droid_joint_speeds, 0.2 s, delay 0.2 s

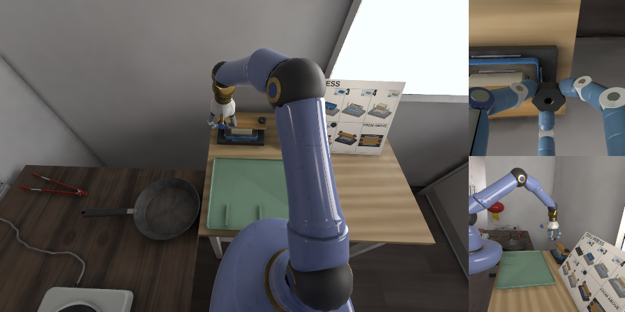R joints -11 45 17 81 -15 46 -28, 604 220 132, 15 8 -99, 49 86 14, 28, tips 0 -20 146, 20 12 146, -20 11 146. Torso joints 579. Base. Camera 12 153 772, 56 2 -83, 3 -100 0

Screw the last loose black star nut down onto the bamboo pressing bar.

[-0.04, 0.42, 0.12, -0.72, -0.12, 0.38, -0.70, 0.91, 0.000, 0.000, 0.000, 0.000, 0.000, 0.000, 0.000, 0.000, 0.000, 0.000, 0.000, 0.000, 0.00]
